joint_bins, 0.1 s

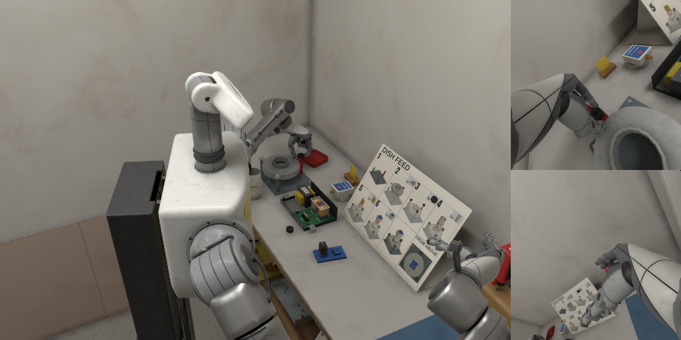R joints 29 42 -5 110 -97 57 -116, 577 -105 436, -7 97 -24, 99 4 -12, 104, tips 9 -10 133, 25 112 135, 7 113 135, -11 113 131. L joints -5 46 50 77 59 -82 -43, 336 813 93, -1 -1 -100, -100 -3 1, 17, tips 15 -28 134, 16 -74 135, 7 -48 68, -11 -46 60. Torso joints 810. Base. Camera 145 -897 1165, 0 83 -55, 100 -3 -4

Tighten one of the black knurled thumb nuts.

128 128 128 128 128 128 129 255 128 128 128 128 128 128 128 128 128 128 128 128 132 117 128 140 94 132 170 45 128 128 128 128 128 128 128 128 130 128 128 130 127 128 128 128
